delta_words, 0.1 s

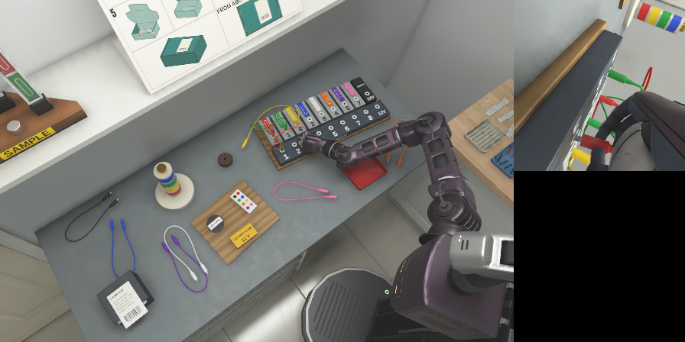R 158 1190 703, -19 38 91, -98 -2 -20, 0, tips 13 29 90, 16 46 91, 5 37 53, -8 36 47, -18 35 43. Base. Camera 1261, -2 91 42, 100 2 0

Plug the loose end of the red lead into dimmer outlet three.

R right 4 down 6 away 2t505524483i505478481m500500500r500500501l500500500 B500500500
